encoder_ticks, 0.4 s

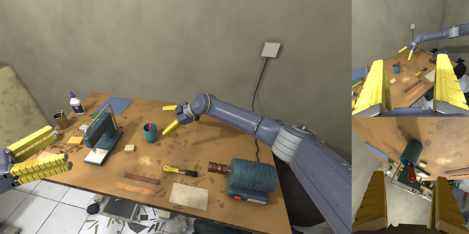R joints 67 15 -80 66 -90 50 96, 726 98 170, 15 76 -63, -94 -9 -34, 110. L joints -8 25 46 143 -106 87 -48, 378 326 394, 72 -69 -7, -69 -72 5, 110. Camera 104 5 744, 76 5 -65, 6 -100 0
2816,2220,1141,2795,1019,2613,3138,110,1958,2330,2577,3680,837,3041,1506,110

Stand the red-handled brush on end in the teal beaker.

2849,2309,1146,2899,1024,2646,3165,110,1958,2331,2576,3680,836,3041,1506,110
